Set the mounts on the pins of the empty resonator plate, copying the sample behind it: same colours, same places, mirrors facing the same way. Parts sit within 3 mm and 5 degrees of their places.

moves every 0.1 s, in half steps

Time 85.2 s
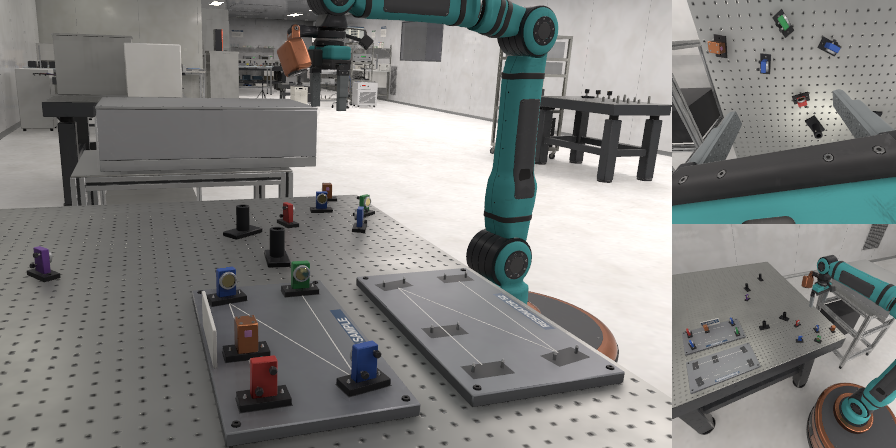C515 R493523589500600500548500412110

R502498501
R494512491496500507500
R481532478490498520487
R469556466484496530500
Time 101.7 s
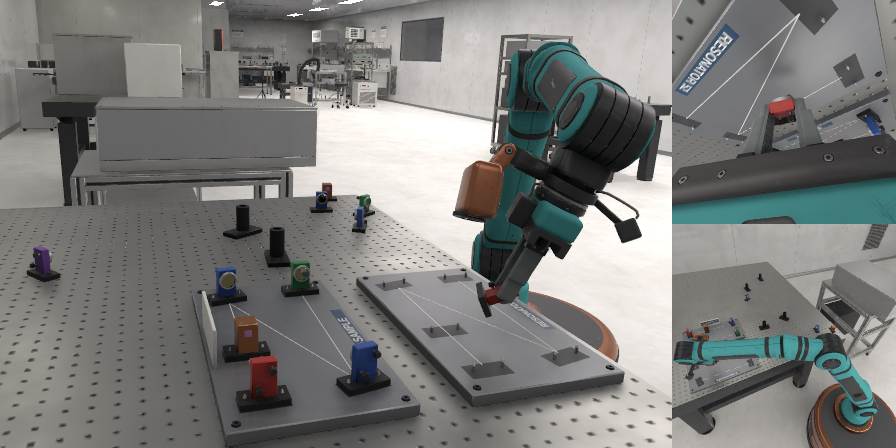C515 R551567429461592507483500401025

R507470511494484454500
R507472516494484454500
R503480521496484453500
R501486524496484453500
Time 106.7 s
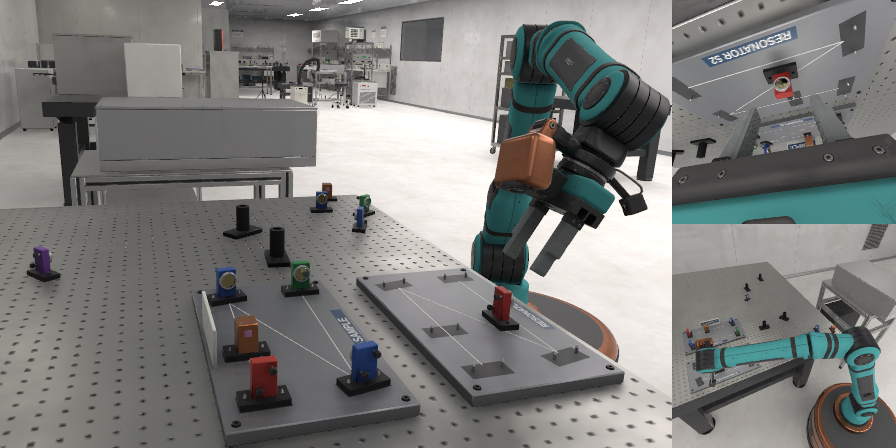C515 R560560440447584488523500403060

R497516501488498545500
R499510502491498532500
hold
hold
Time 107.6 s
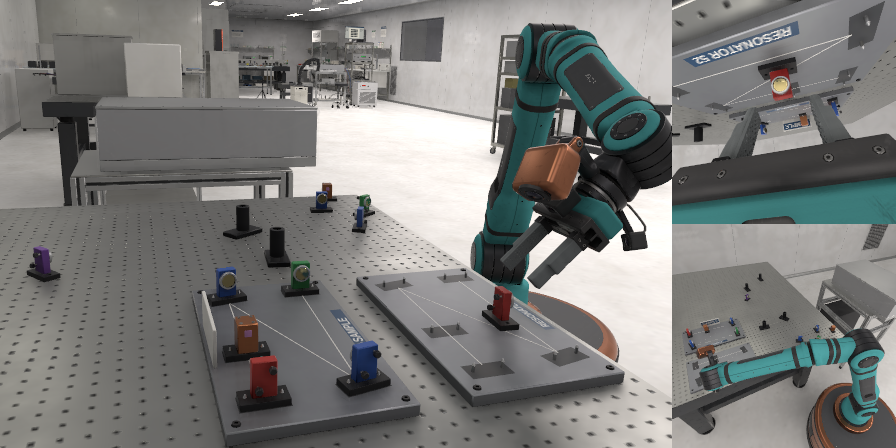C515 R558564440431571483524500403060

R464534494
R467538496
R473538497
R486532500
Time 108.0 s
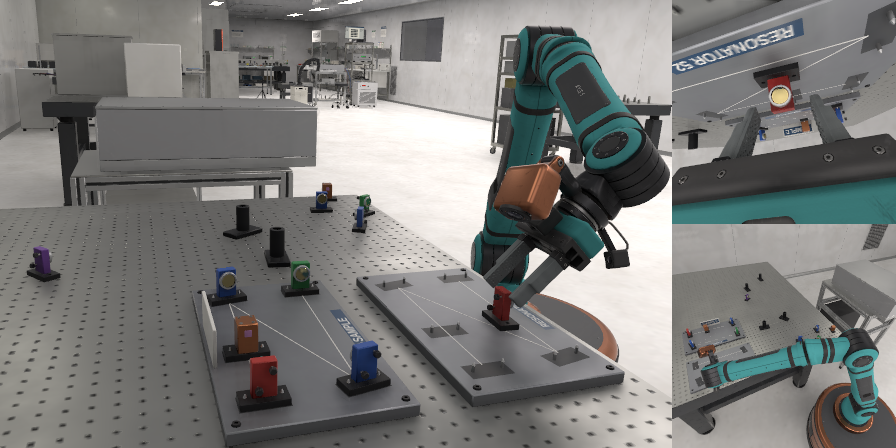C515 R553570438431571483524500403060

R494526501
hold
hold
hold
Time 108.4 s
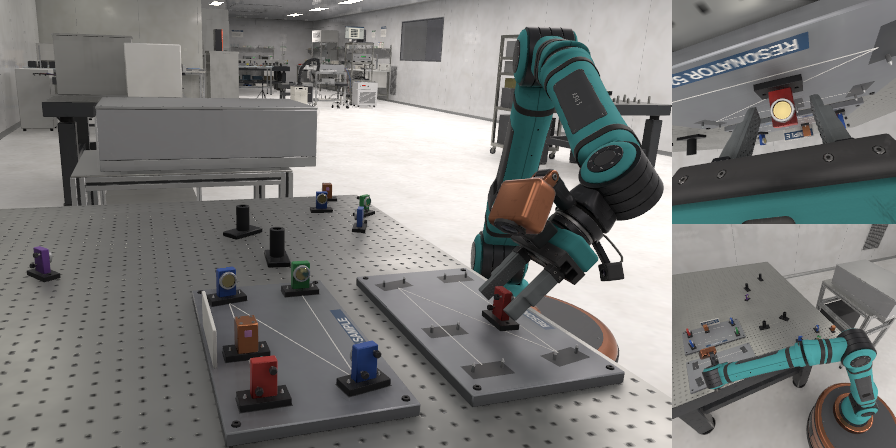C515 R552574438431571483524500403060

R499498502500500500460
R499498502500500500460
R501498503500500500460
R501496503500500500472
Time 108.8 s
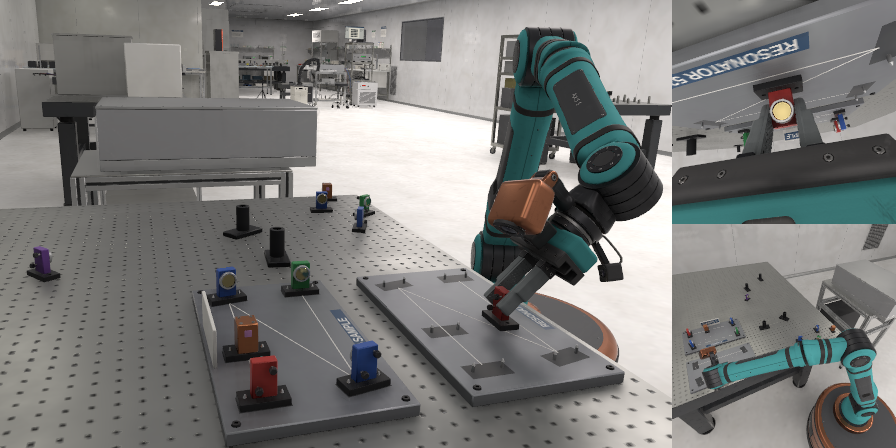C515 R552574438431571483524500403026

hold
hold
R502474501
R502454501500498500500
R500442496499484502500
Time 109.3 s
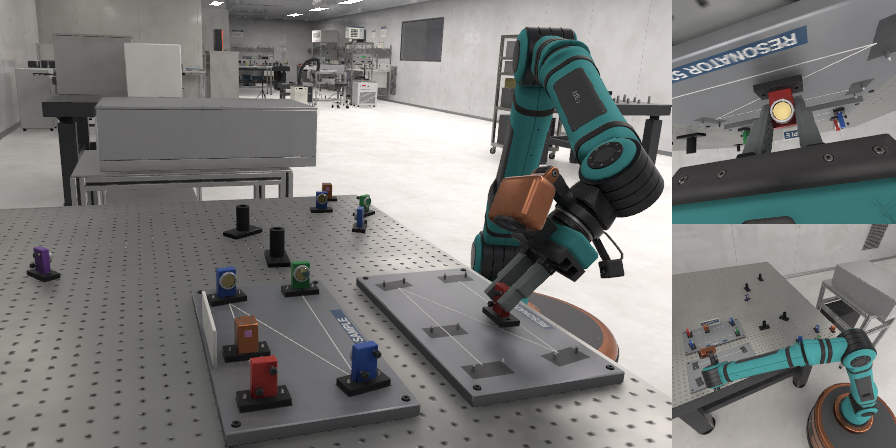C515 R552572438432571483524500403026

R499446490497468501500
R496456481497456501500
R493462474498452499500
R491470466500452500500
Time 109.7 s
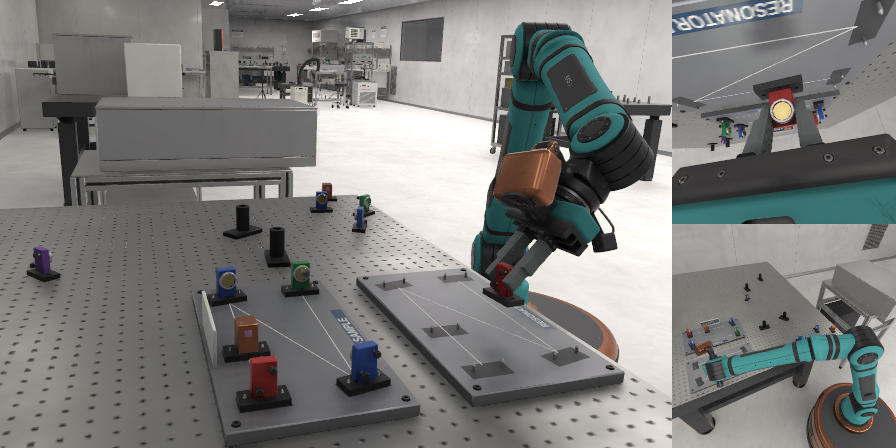C515 R552565436435571472540500408026

R488474462500450500500
R489480460497450501500
R488484459497450501500
R488488459497450501500
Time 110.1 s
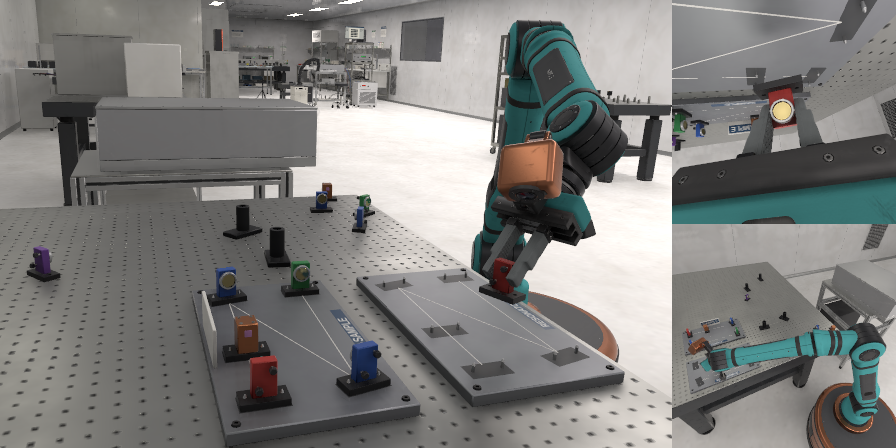C515 R549561429447571453566500425026

R489490458497450501500
R486492458498450499500
R488492459498450499500
R488494459498450499500
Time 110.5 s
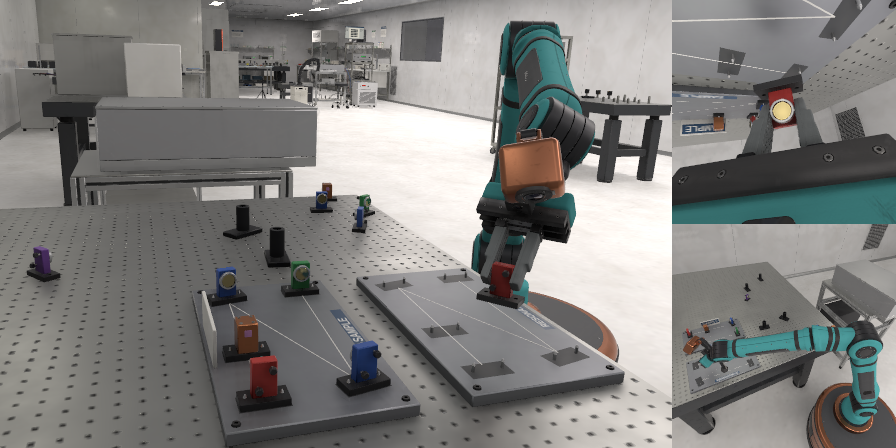C515 R548561422460571442583500444026

R489496460497450501500
R489498460497450501500
R489498460497450501500
R489500460498450499500
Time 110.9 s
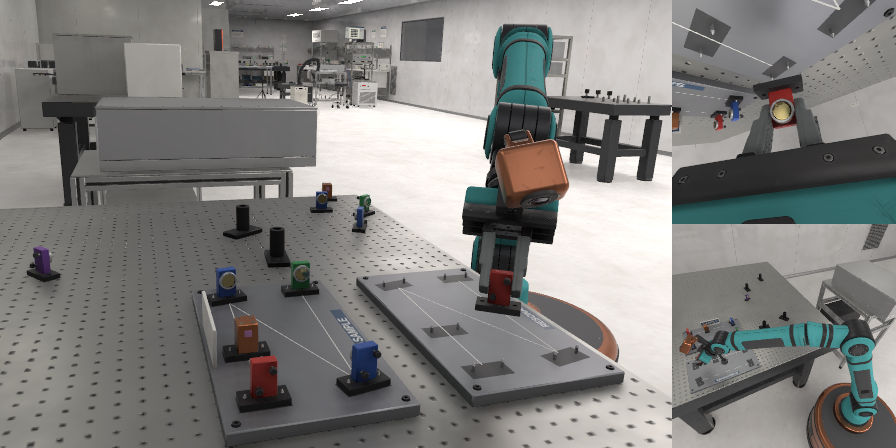C515 R546561415480570432596501472026

R489502460498450499500
R492504464498450499500
R491506466498450499500
R494512468498450499500
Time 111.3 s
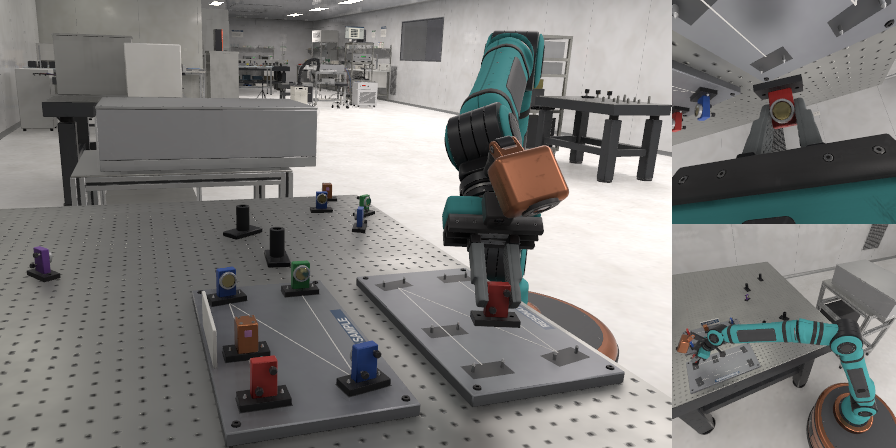C515 R544562408500570429600500500026

R494516472498450499500
R498524480498456499500
R499528490500464500500
R501522498500478500500
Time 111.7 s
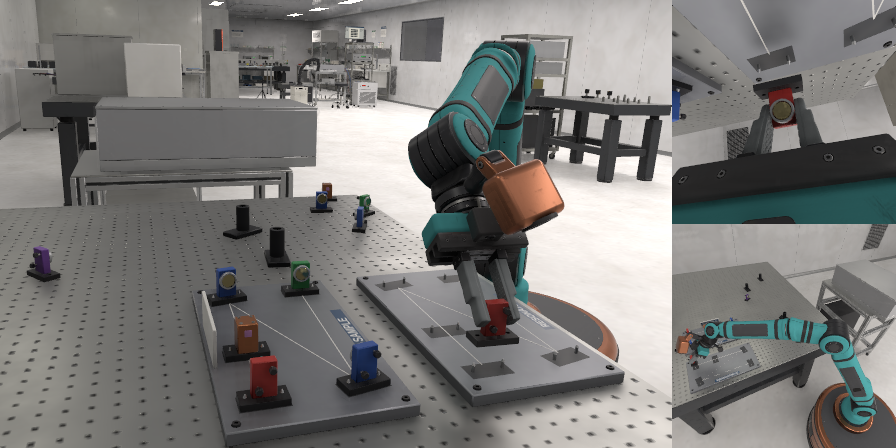C515 R543565404516570430597500523026

hold
R502500501
hold
hold
hold
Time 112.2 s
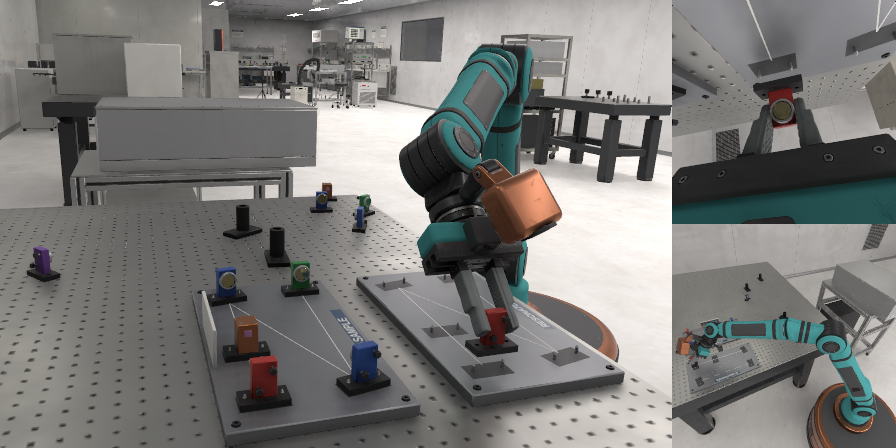C515 R543568404521570432595500530026

R499504502
R497514501498500499500
R497522501
R497524501
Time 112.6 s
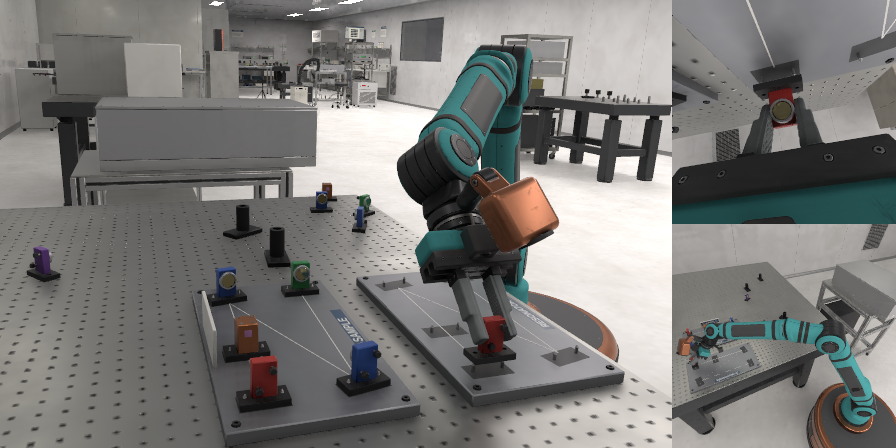C515 R543571403522570432595500530026

R499522502
R501520503
hold
R501506503
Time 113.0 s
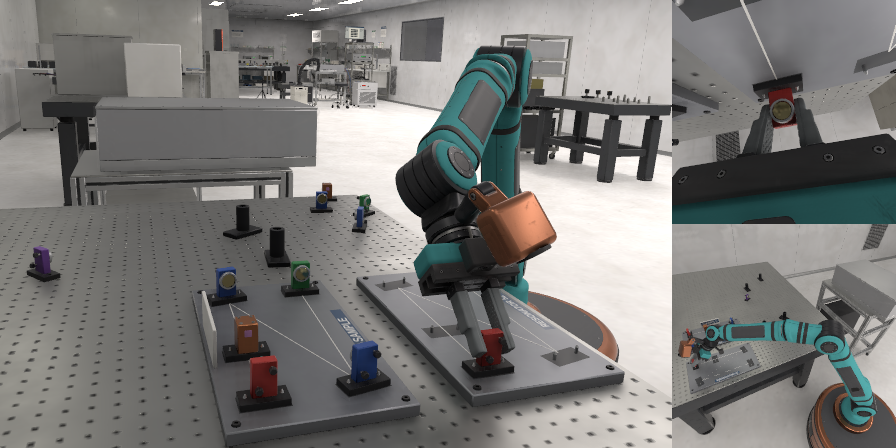C515 R543574403522569431595500530026

hold
hold
R501500503500500500534
hold
hold
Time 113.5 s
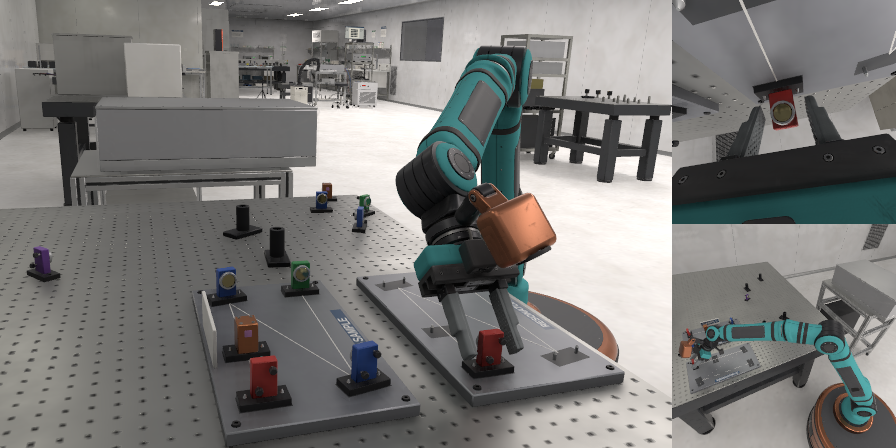C515 R543575403522570431595500530058

hold
hold
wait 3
R502478501
R502460501
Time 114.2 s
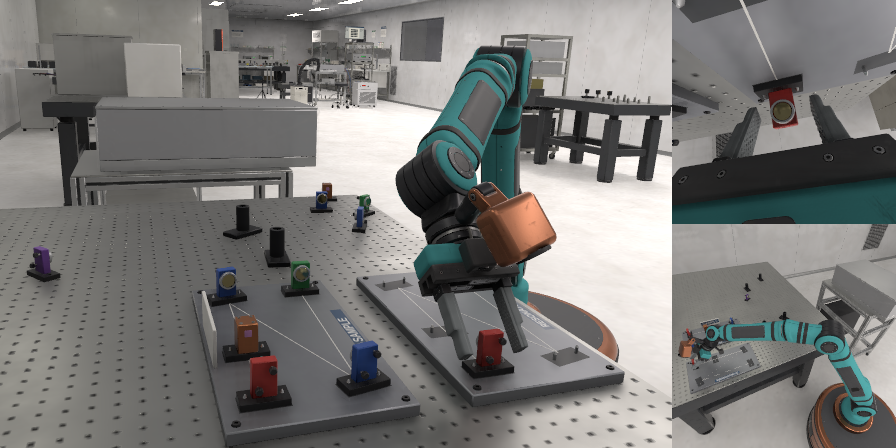C515 R543574403522570431595500530060

R501434503
R501418503
R501404503
R501400503
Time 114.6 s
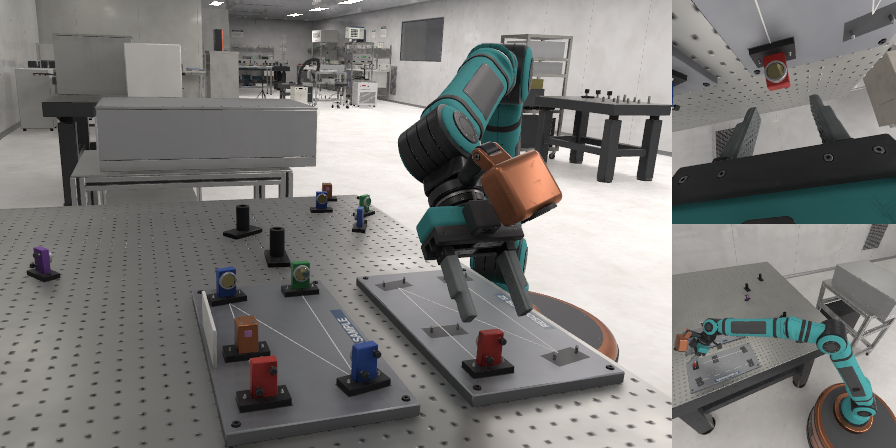C515 R543561403522570432595500530060

R501406503
R501422503
R501448503
hold
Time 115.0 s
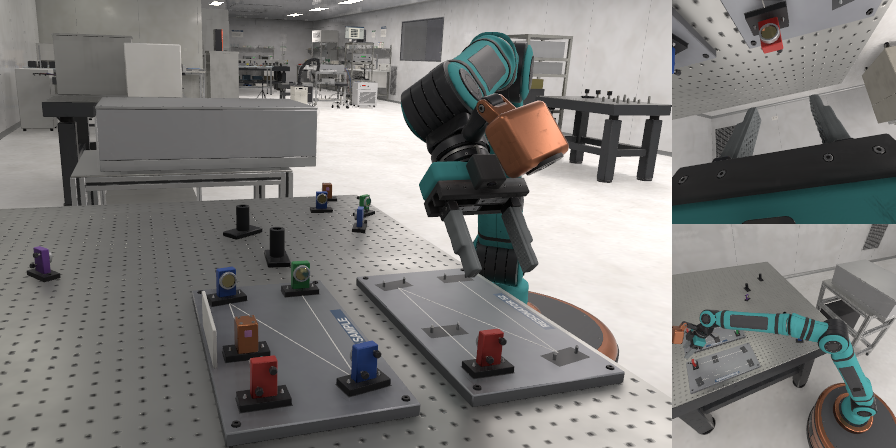C515 R543550403522570432595500530060

hold
hold
hold
B500497503
B499488511
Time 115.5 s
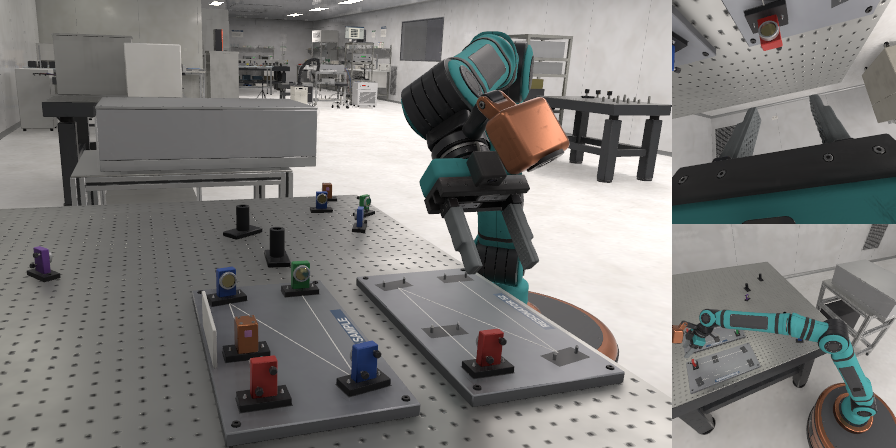C515 R543549403522570432595500530060

B498475522
B498461533
B498450543
B498442551
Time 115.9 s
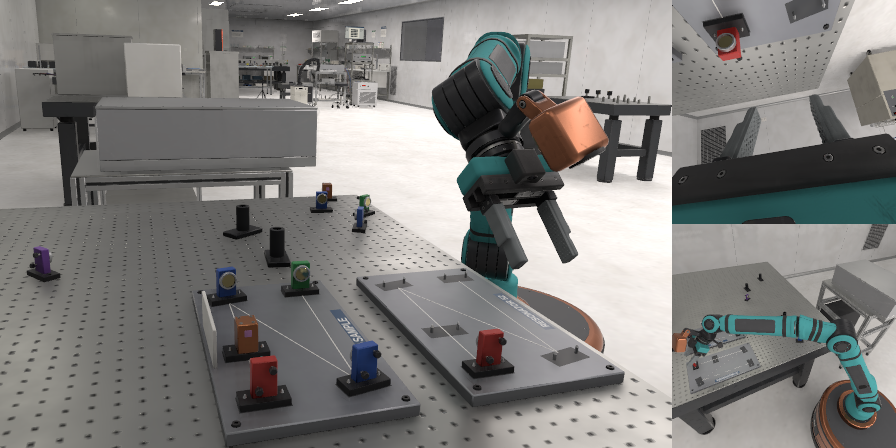C515 R559549410528569434592500539060

B499437556
B499434558
B499435557
B498440553
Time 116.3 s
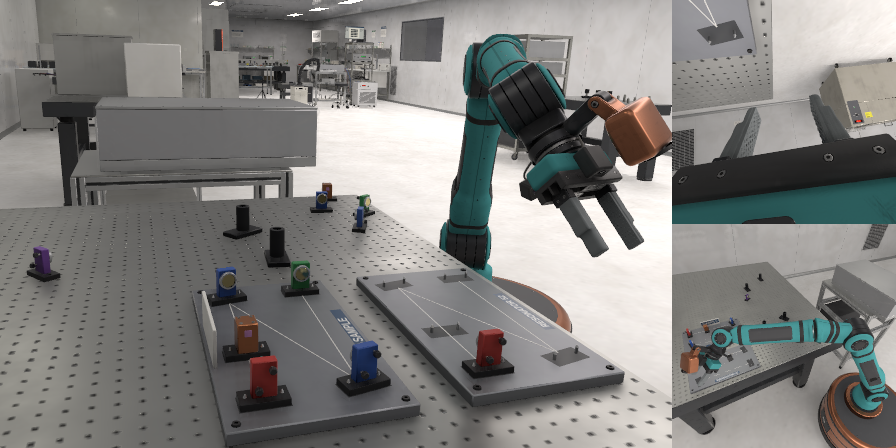C515 R586549426538570439585500553060

B498448547
B498458538
B499469527
B499483515
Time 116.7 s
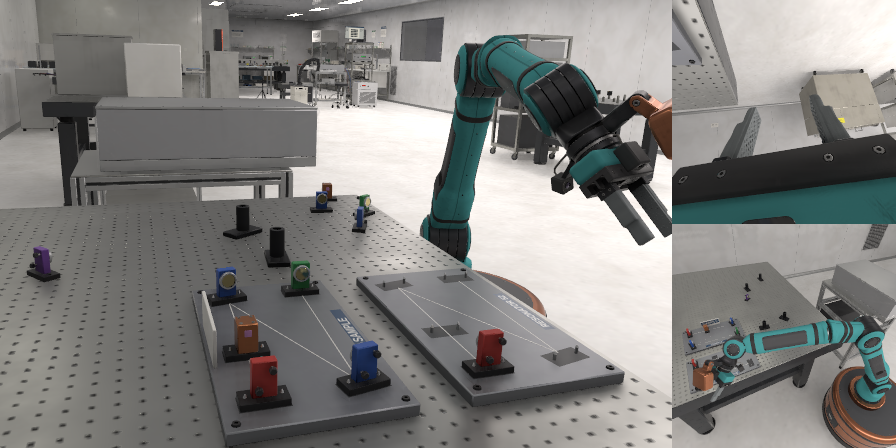C515 R603549438544570443579500562060

hold
hold
hold
hold
